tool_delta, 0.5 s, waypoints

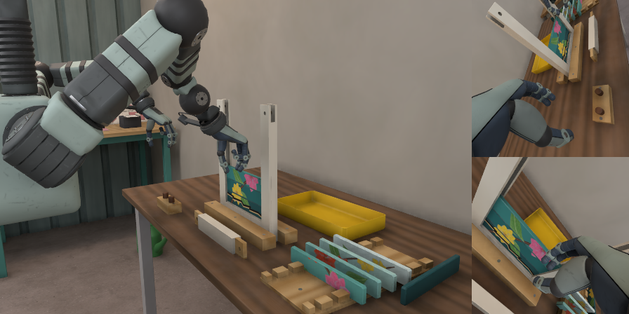R -13 239 986, 1 100 0, 87 -1 49, 21, tips 13 22 105, 20 56 105, 5 56 105, -9 34 55. L -242 224 1268, -1 100 0, -96 -1 26, 52, tips 13 -7 104, 19 -72 105, 6 -71 105, -8 -34 55. Base. Camera 422, -1 21 98, 100 3 0

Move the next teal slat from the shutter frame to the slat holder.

R549564528500500500501t500500500i499500501m500500500r500501499 L500499500500500500500t500500500i501499500m500500499r500500500 B500499500
